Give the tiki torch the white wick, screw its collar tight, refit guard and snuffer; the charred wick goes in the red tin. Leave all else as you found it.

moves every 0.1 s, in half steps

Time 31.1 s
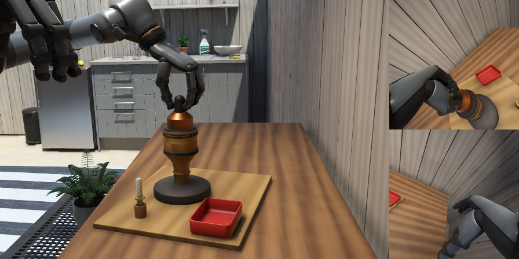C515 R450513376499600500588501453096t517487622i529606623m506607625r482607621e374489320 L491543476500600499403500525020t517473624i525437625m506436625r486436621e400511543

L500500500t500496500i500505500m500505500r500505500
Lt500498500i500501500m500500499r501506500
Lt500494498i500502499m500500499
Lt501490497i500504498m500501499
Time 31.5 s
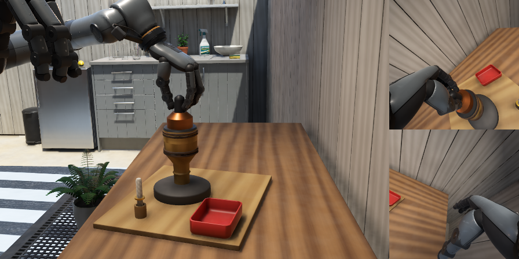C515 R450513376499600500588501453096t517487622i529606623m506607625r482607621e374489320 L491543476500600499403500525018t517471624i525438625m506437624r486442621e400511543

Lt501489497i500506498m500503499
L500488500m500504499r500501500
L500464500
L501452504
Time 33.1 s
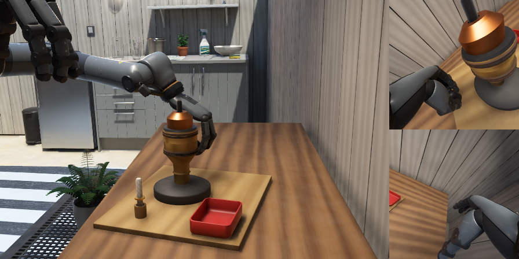C515 R450513376499600500588501453096t517487622i529606623m506607625r482607621e374489320 L498580503499600500403499525016t516471623i525438625m506437625r487443621e392524545

L501590502e508506498
L500564500
L498534499
L498510499
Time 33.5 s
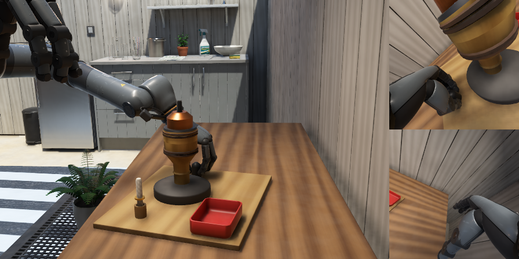C515 R450513376499600500588501453096t517487622i529606623m506607625r482607621e374489320 L498592503500600500403500525016t516471623i525438625m506437624r487443621e393525545

L500502500
L500500500
hold
hold
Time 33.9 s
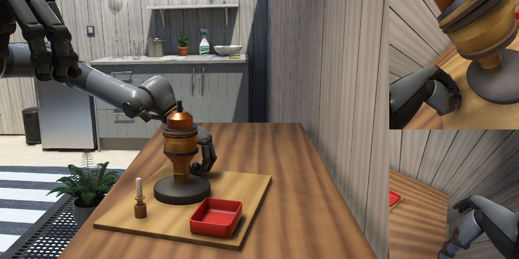C515 R450513376499600500588501453096t517487622i529606623m506607625r482607621e374489320 L498592503500600500403500525016t516471623i525438625m506437624r487443621e393525545

L500500500500498500500t501495499i500503499m500502499
Lt500499500i500500501m500501500
L500500500500498500500t500501500i500499500m500499500r500499500
L500500500500498500500t500502500i500498500m500498500r500498500
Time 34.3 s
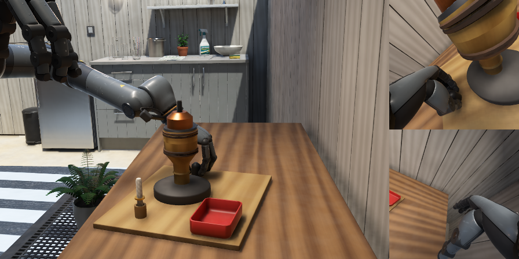C515 R450513376499600500588501453096t517487622i529606623m506607625r482607621e374489320 L498592503500600500403500523019t516472624i525437625m506436625r487443621e393526545

L500500500500498500500t500502500m500497500r500497500
L500496500500498500500t500502500i500497500m500497500r500496500
L500476500500502500500t500508500i501491500m500492500r499488500
L499454498500504500500t500513500i501486500m500487500r498482500
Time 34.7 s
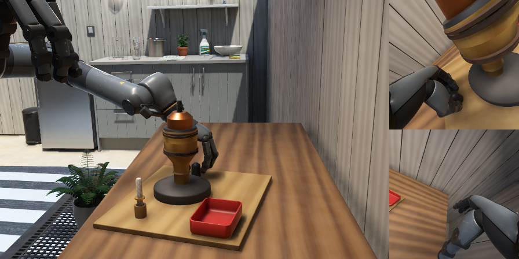C515 R450513376499600500588501453096t517487622i529606623m506607625r482607621e374489320 L498590504500600500403500523027t516476624i525433625m506432625r486437621e393525545

L496438495500506500500t501517500i502483500m500484500r498479500
L495428489500508500500t501518500i502482500m500483500r499485501
L493416473500510500500t500518500i502482500m500483500r498483500
L488404456501512502500t500517500i502484500m500482500r498483499e504478501
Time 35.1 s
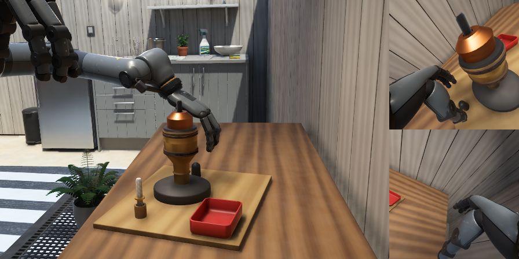C515 R450513377499600500588501453096t517487622i529606623m506607625r482607621e374489320 L497572499500600499405501530077t517500624i528407625m506408625r484410622e391523546

L485398444502514501500r499485499
L481400439502516499500i501495500
L481398437500516500500r500496500
L481400439499516502500
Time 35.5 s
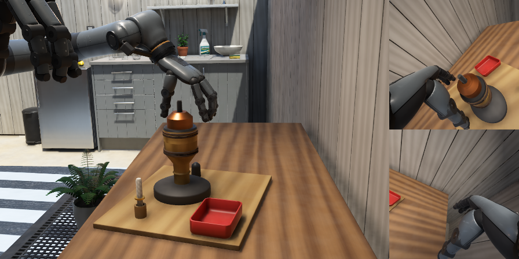C515 R450513376499600500588501453096t517487622i529606623m506607625r482607621e374490321 L493552487500600500408500539093t517508623i529399625m506398625r483399621e395519545

L485410444501516502500
L487424452500512500500e530468488
L491450469500508500500
L494480487
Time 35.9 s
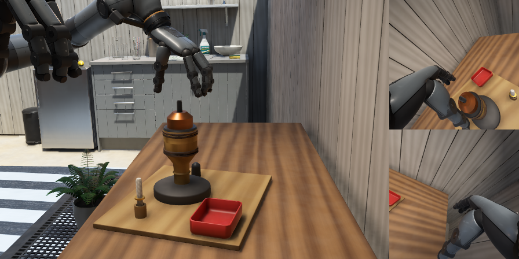C515 R450513376499600500588501453096t517487622i529606623m506607625r482607621e374489321 L490535477500600501412500548093t517508623i529399625m506398625r482398621e401514543

L499494498
hold
hold
hold
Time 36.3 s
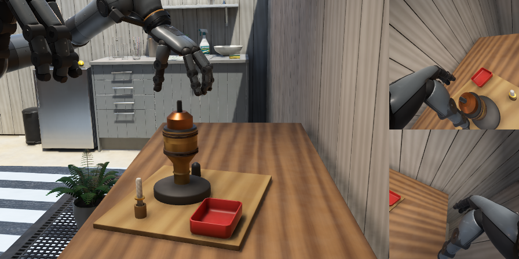C515 R450513376499600500588501453096t517487622i529606623m506607625r482607621e374490320 L490535477500600500412500548093t517508623i529399625m506398625r482398621e402514542

L499522498t500496501i500501500m500502500r500502500
L499544498t500490501i499507500m500508500r501508500
L500560500t500487500i499510499m500512500r501512500
L500564500i499509499m500511500r501511500
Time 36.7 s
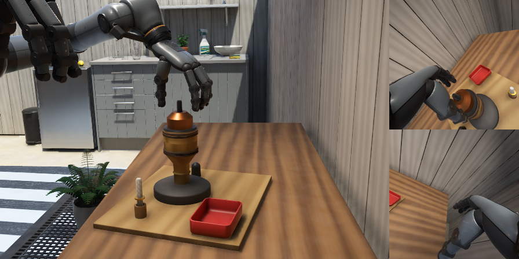C515 R450513376499600500588501453096t517487622i529606623m506607625r482607621e374490320 L491545477500600500412500548072t517497624i528408625m506408625r483408621e400515543

L500556500498500499500t500492499i499509499m500512499r501511500
L498542499t500490500i499512500m500512500r501512500e490504503
L498522499500500500500t500487500i499513500m500512500r501512500
L500506500t500499500i500501500m500499500r500505500
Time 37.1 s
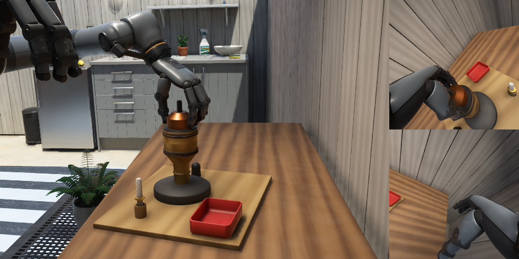C515 R450513376499600500588501453096t517487622i529606623m506607625r482607621e374489320 L490552476500600500412500548052t517488624i527420625m506420625r485422621e398516544

L500502500t500495500i500501500m500499500
Lt501488499i500504500m500502499
Lt501485498i499507499m500504499
hold
L500496500t501485498i499510499m500507499r500504500
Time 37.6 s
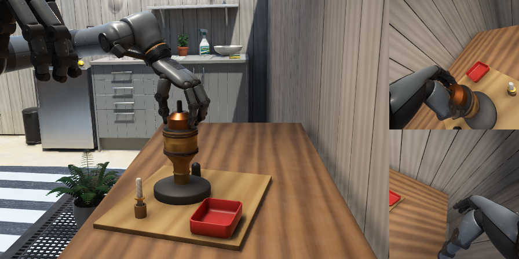C515 R450513376499600500588501453096t517487622i529606623m506607625r482607621e374489320 L490553477500600500412500548051t517486623i527419624m506418624r485422621e398516544

L500472500i499511499m500508499
L502446499
L500426500t501485498i499510499m500507499
L501422502
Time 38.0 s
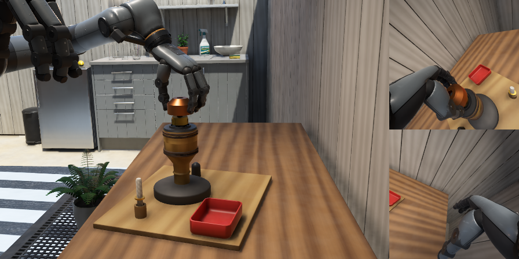C515 R450513376499600500588501453096t517487622i529606623m506607625r482607621e374489320 L491542477500600499412500548050t517486623i527420624m506419624r485426621e400516543

L501442510500504500500
L504470524500508500500
L511502549500512500500e487512506
Re498496499 L519526569500516500500e481516507
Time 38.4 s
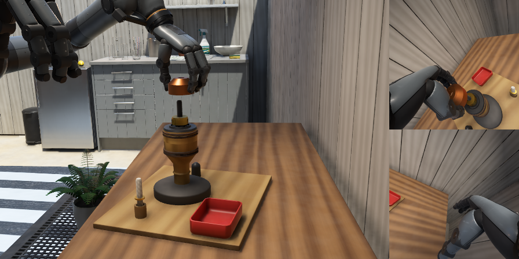C515 R450513376499600500588501453096t517487622i529606623m506607625r482607621e374489320 L491534480500600499415501552050t517486623i527420624m506419624r485426621e400516543

L526542572500516500500
L532550557500516500500
L546552531502516499500
L558552507502516499500
